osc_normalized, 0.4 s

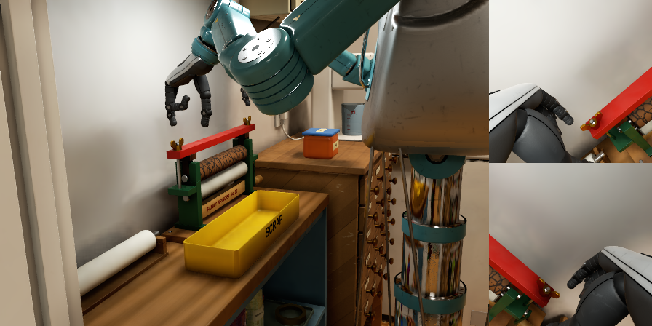R 485 -237 278, -1 0 -100, 100 -3 -1, 36, tips 15 11 124, 16 80 125, 6 44 74. L 478 174 281, -1 0 -100, -100 -2 1, 38, tips 15 -9 125, 16 -82 126, 6 -44 74. Base. Camera -28 1030 412, 40 -89 -22, -92 -40 -3

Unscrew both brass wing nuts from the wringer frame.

[0.188, -0.001, -0.087, 0.000, 0.000, 0.000, 0.63, -0.004, 0.043, 0.000, 0.000, -0.034, 0.000, 0.000, 0.000, 0.000, 0.247, -0.005, -0.107, -0.002, -0.004, 0.010, 0.64, 0.000, -0.068, 0.000, 0.000, 0.044, 0.001, 0.000, 0.000, 0.000, 0.000, 0.000, 0.000]
